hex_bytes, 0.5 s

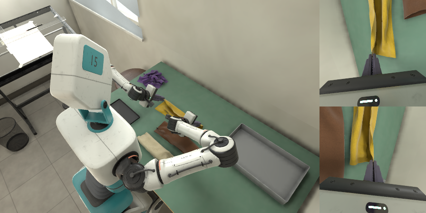R 144 959 677, 52 71 48, 52 -71 48, 3. L -58 960 888, 52 71 48, -51 71 -49, 3. Base. Camera 1025, -6 76 65, 100 7 0

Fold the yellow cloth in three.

7FC6C27CC90F804806F7A8009307CE6E480681FF7B800800800
